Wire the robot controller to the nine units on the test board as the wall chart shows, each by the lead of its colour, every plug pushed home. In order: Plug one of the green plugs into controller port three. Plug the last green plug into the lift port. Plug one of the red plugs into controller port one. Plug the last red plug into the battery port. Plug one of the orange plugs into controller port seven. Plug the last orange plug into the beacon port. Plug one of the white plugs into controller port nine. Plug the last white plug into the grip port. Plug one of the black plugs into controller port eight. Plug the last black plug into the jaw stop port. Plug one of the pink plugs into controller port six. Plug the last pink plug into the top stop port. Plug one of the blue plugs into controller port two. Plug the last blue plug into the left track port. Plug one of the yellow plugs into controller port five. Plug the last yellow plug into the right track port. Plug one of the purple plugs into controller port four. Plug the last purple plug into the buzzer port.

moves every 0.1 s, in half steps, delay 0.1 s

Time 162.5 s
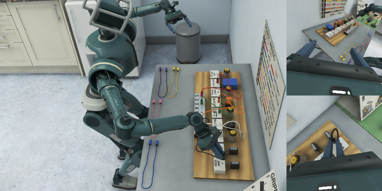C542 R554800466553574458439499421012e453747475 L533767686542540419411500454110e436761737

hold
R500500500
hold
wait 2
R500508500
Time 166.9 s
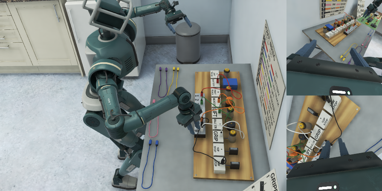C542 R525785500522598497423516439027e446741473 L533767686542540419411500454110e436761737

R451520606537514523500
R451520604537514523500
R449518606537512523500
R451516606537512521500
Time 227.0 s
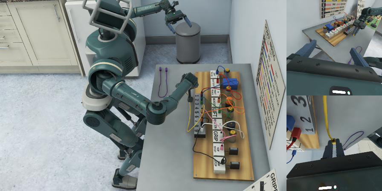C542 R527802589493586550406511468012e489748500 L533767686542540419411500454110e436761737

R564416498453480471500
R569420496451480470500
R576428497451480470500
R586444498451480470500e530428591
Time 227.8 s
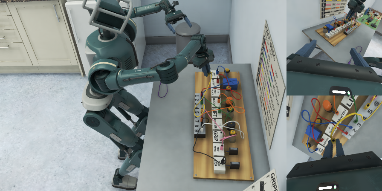C542 R559781587525596490424513436012e502723530 L533767686542540419411500454110e436761737

R569562494455480471500
R538576494460482473500
R515574494467484478500
R503564497475488484500
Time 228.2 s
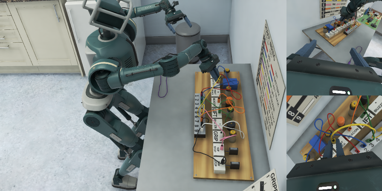C542 R571792585545582465435504424012e505727545 L533767686542540419411500454110e436761737

R499552498482492488500
R499542498490494492500
R498532499
R499518498
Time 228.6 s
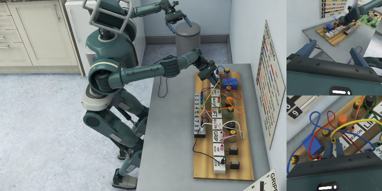C542 R571803585553574459440500420012e506732550 L533767686542540419411500454110e436761737

hold
R500502500
hold
R500502500
R498510501501502502500
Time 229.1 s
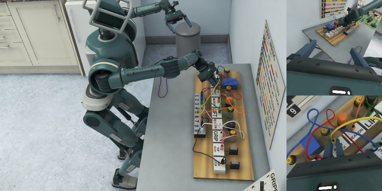C542 R571804585553574460440500420012e506733550 L533767686542540419411500454110e436761737

R498518501
R498518501
R500512500
R500512500
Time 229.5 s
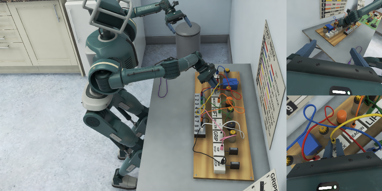C542 R571807585552575459439499421012e506735550 L533767686542540419411500454110e436761737

R500512500501500502500
R500510500
hold
hold
R500516500
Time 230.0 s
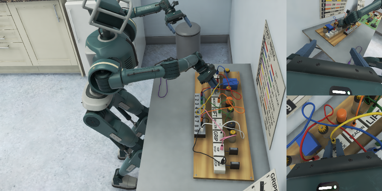C542 R571808585552575459439499421012e506736551 L533767686542540419411500454110e436761737

R500522500
R500526500
R500524500
hold
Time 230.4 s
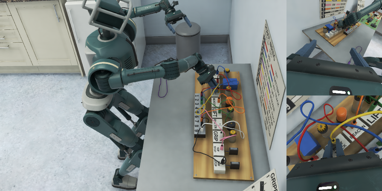C542 R571809585553574459439499421012e506737551 L532767686542540419411500454110e436761737

R500520500
R500510500
R500500500
R500498500
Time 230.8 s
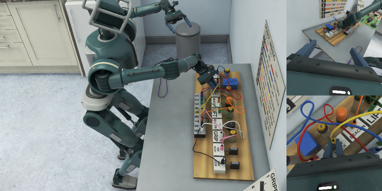C542 R571809585552574459439499421012e506737551 L533767686542540419411500454110e436761737

hold
hold
hold
R500500500500500500515
R498498501500500500511
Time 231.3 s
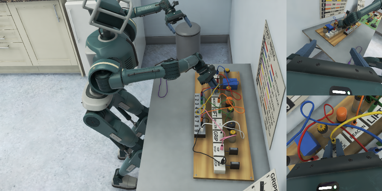C542 R571809585552575459439499421012e506736551 L533767686542540419411500454110e436761737

R493488506
R488474509
R481458513
R475448515504502501504
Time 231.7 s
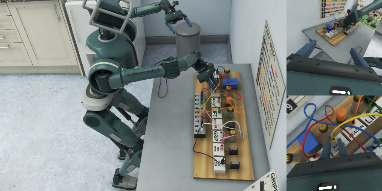C542 R569806586552575459439499421023e506735551 L533767686542540419411500454110e436761737

R469440514514508507500
R462434514526514514500
R451430519536520517500
R440436530541522520500
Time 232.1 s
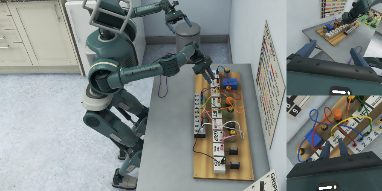C542 R562793590545583467434506425027e505727546 L533767686542540419411500454110e436761737

R428458550543522522500
R422482566545522521500
R420502573543522522500
R419512577543524522500
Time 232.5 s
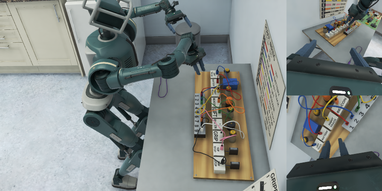C542 R547785601529595489421517441027e504724539 L533767686542540419411500454110e436761737

R421520577545524521500
R423522576545522521500
R425524576545522521500
R425526578545522521500e503546487
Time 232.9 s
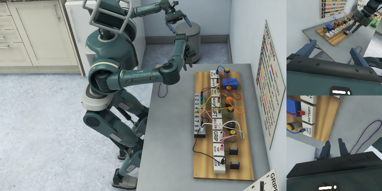C542 R531788617515598516410520461027e504730537 L533767686542540419411500454110e436761737

R425524576545522521500e501548487
R425524576545522521500
R425526576543522522500
R427526575542522520500
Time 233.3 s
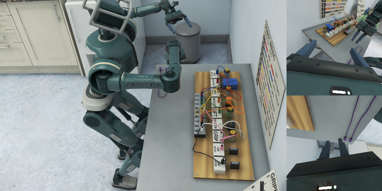C542 R516794633506589545403515482027e505741535 L533767686542540419411500454110e436761737

R433538567542522520500
R444548554540520518500
R466558530535516516500
R486560508528512511500
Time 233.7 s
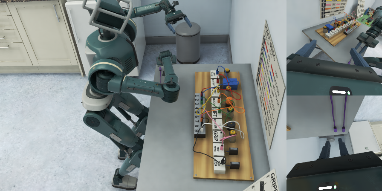C542 R503802646503573568400505500027e503756535 L533767686542540419411500454110e436761737

R499542496514508507500
R501516498
hold
R500502500
